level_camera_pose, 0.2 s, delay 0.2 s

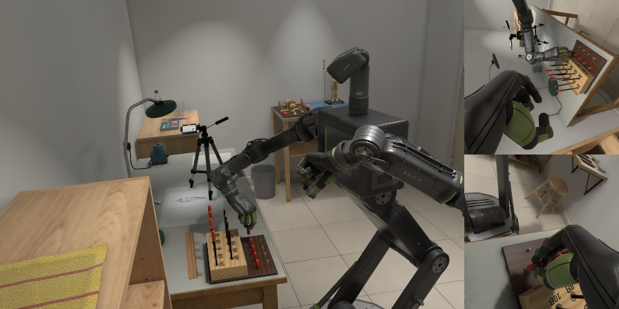R -2 758 1259, 0 100 2, 78 1 -63, 2, tips 15 37 124, 24 53 125, 6 54 126, -10 43 56, -22 42 51. L 148 436 863, -67 74 -4, 4 -2 -100, 10, tips 18 -29 106, 18 -64 108, 7 -44 74, -10 -40 66, -21 -39 60. Base. Camera 837, -3 34 94, 100 8 0
R500689565500600502578501437002t500500500i500500500m500500500r500500500l500500500 L537609466433574496504498400010t500500500i500500500m500500500r500500500l500500500 B500500500

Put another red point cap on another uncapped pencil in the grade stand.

R498672555501600499573499432000t501509497i499496499m500492496l501500500 Lm500501500
